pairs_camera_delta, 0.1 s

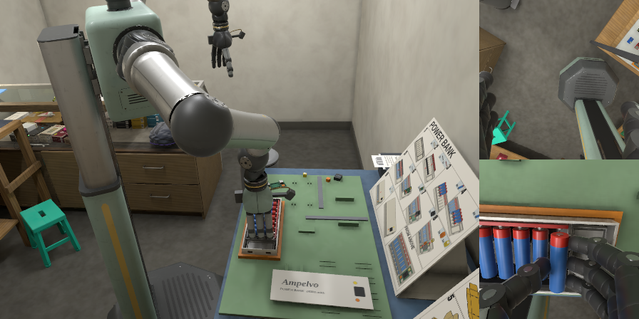R 59 192 1028, 11 86 50, -2 50 -86, 14, tips 0 -17 145, 23 18 146, 0 15 146, -23 12 146. L -60 -362 1498, 7 86 50, 34 45 -83, 126, tips 0 76 145, 23 -74 147, 0 -74 147, -23 -74 147. Base. Camera 735, -7 -86 -50

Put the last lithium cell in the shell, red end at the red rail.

R: position x=+0 y=+2 z=+1 rotation rx=+0.0 ry=+0.1 rz=+0.0 grip=-13 thumb thumb_x=+0 thumb_y=+9 thumb_z=-3 index index_x=+0 index_y=-2 index_z=-1 middle middle_x=+0 middle_y=-7 middle_z=-3 ring ring_x=+0 ring_y=-5 ring_z=-2 | L: position x=+0 y=+0 z=+0 | base forward=+0 left=+0 turn_left=+0.0
